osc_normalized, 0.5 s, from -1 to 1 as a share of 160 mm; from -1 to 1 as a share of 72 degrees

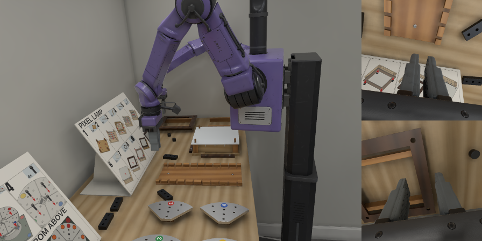R 588 -226 99, 0 0 -100, 99 16 0, 40. L 382 260 130, 0 0 -100, -17 99 0, 12. Base. Camera -39 1061 531, 35 -88 -33, -94 -34 -8

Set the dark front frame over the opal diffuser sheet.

[-0.013, -0.012, -0.356, 0.000, 0.000, 0.000, 0.14, 0.000, 0.000, 0.000, 0.000, 0.000, 0.000, 0.75, 0.000, 0.000, 0.000]
